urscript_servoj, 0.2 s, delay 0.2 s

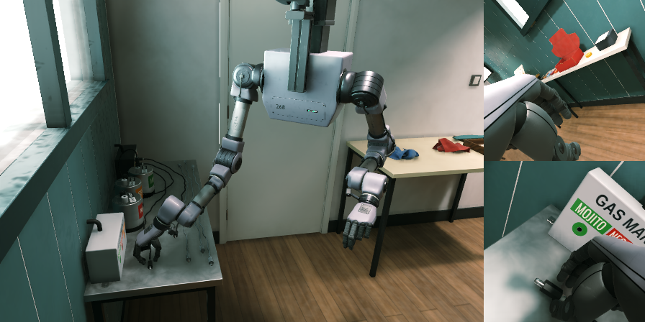R joints 10 6 62 -25 -50 62, 495 -388 25, -1 5 -100, 66 -75 -5, 26, tips 15 27 124, 22 68 125, 5 68 125, -11 40 66, -27 38 59. L joints -46 11 134 5 -32 0, 290 283 201, 32 -1 -95, -94 14 -32, 34, tips 15 -23 124, 23 -72 125, 5 -72 125, -11 -40 66, -27 -38 60. Torso joints 610. Base. Camera 1312 387 878, -83 -41 -38, -45 89 3
servoj([0.1713, 0.1019, 1.0752, -0.4301, -0.8699, 1.0834]) # right
rq_move(186) # right
set_thumb([0.015, 0.027, 0.124]) # right
set_index([0.022, 0.068, 0.125]) # right
set_middle([0.005, 0.068, 0.125]) # right
set_ring([-0.011, 0.040, 0.066]) # right
set_little([-0.027, 0.038, 0.059]) # right
servoj([-0.8013, 0.1916, 2.3327, 0.0957, -0.5527, -0.0022]) # left
rq_move(164) # left
set_thumb([0.015, -0.023, 0.124]) # left
set_index([0.023, -0.072, 0.125]) # left
set_middle([0.005, -0.072, 0.125]) # left
set_ring([-0.011, -0.040, 0.066]) # left
set_little([-0.027, -0.038, 0.060]) # left
set_torso([0.610])
set_base([0.000, 0.000, 0.0000])

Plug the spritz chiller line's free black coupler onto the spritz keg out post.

servoj([0.1847, 0.0994, 1.0137, -0.4522, -0.8256, 1.1119]) # right
rq_move(214) # right
set_thumb([0.015, 0.027, 0.125]) # right
set_index([0.022, 0.066, 0.125]) # right
set_middle([0.005, 0.067, 0.126]) # right
set_little([-0.027, 0.038, 0.060]) # right
servoj([-0.8021, 0.1926, 2.3327, 0.0952, -0.5522, -0.0007]) # left
set_index([0.022, -0.072, 0.125]) # left
